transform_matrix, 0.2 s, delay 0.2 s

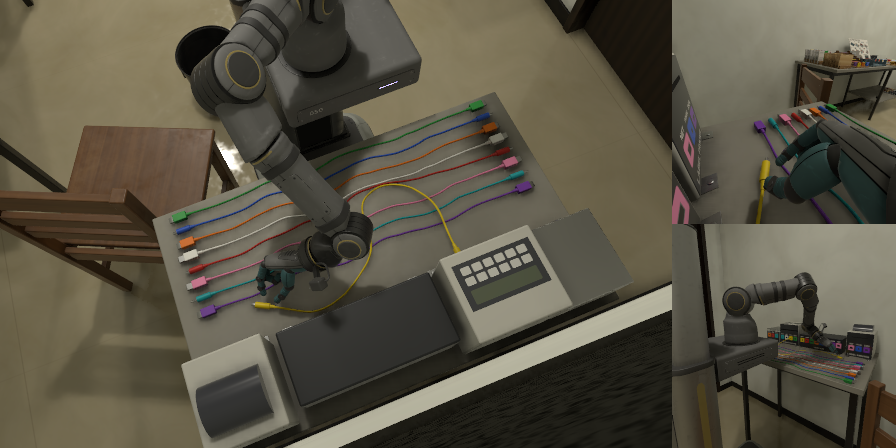R 473 -255 34, 43 -51 -75, -77 -64 0, 8, tips 13 24 104, 13 54 106, 6 36 57. Base. Camera 732 -175 974, -34 9 -94, 37 93 -5
matrix: 0.480 -0.767 0.425 0.473 -0.573 -0.641 -0.510 -0.255 0.664 0.001 -0.748 0.034; gripper: 0.008; thumb: 0.013 0.024 0.104; index: 0.013 0.054 0.106; middle: 0.006 0.036 0.057
base: 0.000 0.000 0.000

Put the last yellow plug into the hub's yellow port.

matrix: 0.519 -0.788 0.330 0.466 -0.660 -0.615 -0.431 -0.244 0.543 0.005 -0.840 0.052; thumb: 0.013 0.025 0.104; middle: 0.005 0.036 0.061
